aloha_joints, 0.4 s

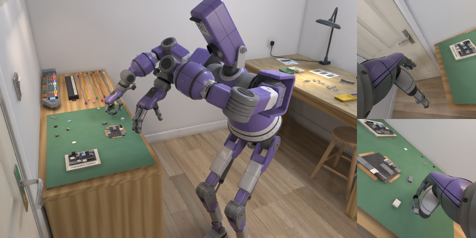R joints 86 111 -81 102 95 -27 5, 363 -574 37, -1 1 -100, 97 -22 -1, 3, tips 17 33 106, 18 59 108, 6 44 67, -10 41 60. L joints 132 16 -78 99 66 -98 78, 532 -39 249, 0 0 -100, -100 0 0, 96, tips 15 12 123, 21 -106 124, 4 -106 125, -13 -107 122. Torso joints 363. Base. Camera 1119 753 766, -61 -65 -46, -73 68 0
[2.310, 0.281, -1.355, 1.728, 1.155, -1.711, 1.370, 1.00, 0.015, 0.012, 0.123, 0.021, -0.106, 0.124, 0.004, -0.106, 0.125, -0.013, -0.107, 0.122, 1.493, 1.942, -1.421, 1.779, 1.661, -0.470, 0.086, 0.03, 0.017, 0.033, 0.106, 0.018, 0.059, 0.108, 0.006, 0.044, 0.067, -0.010, 0.041, 0.060, 0.363, 0.000, 0.000, 0.000]

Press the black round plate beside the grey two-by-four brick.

[2.311, 0.282, -1.354, 1.729, 1.155, -1.711, 1.370, 1.00, 0.015, 0.012, 0.123, 0.021, -0.106, 0.124, 0.004, -0.106, 0.125, -0.013, -0.107, 0.122, 1.473, 1.791, -1.297, 1.993, 1.035, -0.695, 0.915, 0.00, 0.017, 0.035, 0.105, 0.018, 0.056, 0.106, 0.006, 0.044, 0.067, -0.010, 0.041, 0.060, 0.363, 0.000, 0.000, 0.000]
